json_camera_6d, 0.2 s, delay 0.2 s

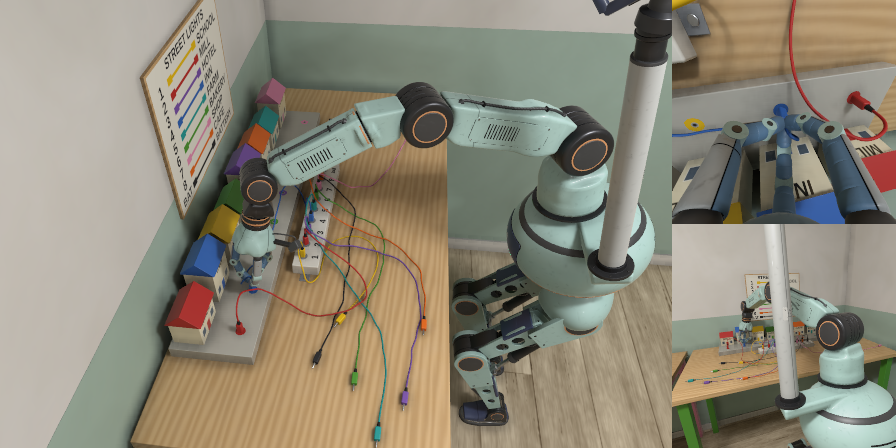R -188 121 1270, -13 82 56, -66 34 -67, 0, tips 0 -7 144, 8 4 145, -7 4 145. Base. Camera 1790, -2 -72 -69
{"arm": {"position": [-0.188, 0.121, 1.270], "rotation": [0.739, 0.457, -0.495, -0.660, 0.345, -0.668], "gripper": 0.000, "thumb": [0.000, -0.007, 0.144], "index": [0.008, 0.004, 0.145], "middle": [-0.007, 0.004, 0.145]}, "base": [0.000, 0.000, 0.000]}

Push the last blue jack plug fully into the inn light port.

{"arm": {"position": [-0.188, 0.120, 1.268], "rotation": [0.739, 0.454, -0.497, -0.661, 0.350, -0.663], "gripper": 0.010, "thumb": [0.000, -0.018, 0.145], "index": [0.015, 0.009, 0.145], "middle": [-0.014, 0.008, 0.145]}, "base": [0.000, 0.000, 0.000]}
